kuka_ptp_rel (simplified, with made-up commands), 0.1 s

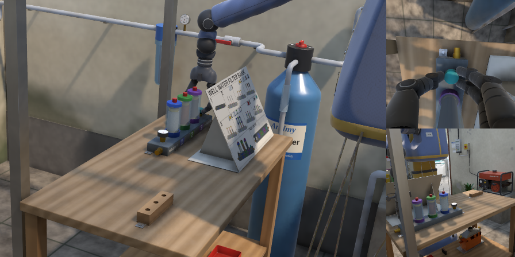R joints 85 54 -115 71 -60 6 -71, 803 -620 73, 1 0 -100, -100 -1 -1, 24, tips 0 -25 176, 15 21 178, -15 23 177. Torso joints 878. Base. Camera -21 1427 798, 36 -87 -35, -91 -41 8

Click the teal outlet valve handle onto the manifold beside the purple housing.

PTP_REL {A1 0.10, A2 0.09, A3 0.03, A4 0.20, A5 -0.09, A6 -0.08, A7 0.07}
GRIP(31.2)
SET_thumb({thumb_x 0.0, thumb_y -3.4, thumb_z 0.5})
SET_index({index_x 0.0, index_y 4.2, index_z 0.0})
SET_middle({middle_x 0.0, middle_y 3.2, middle_z 0.0})
